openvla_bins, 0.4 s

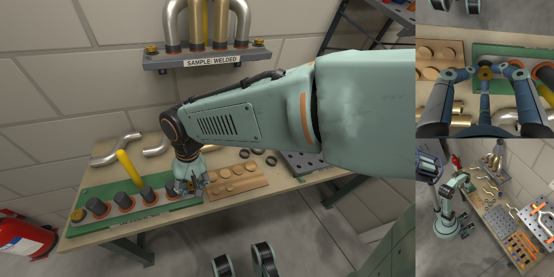R -52 147 482, -1 72 69, -98 -14 12, 23, tips 0 -19 146, 18 10 147, -17 10 146. Base. Head -14 45. Camera 1259, 0 -71 -70

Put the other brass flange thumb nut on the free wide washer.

128 131 130 128 128 128 46 128 114 134 146 138 136 113 138 135 128 128 128 128 128
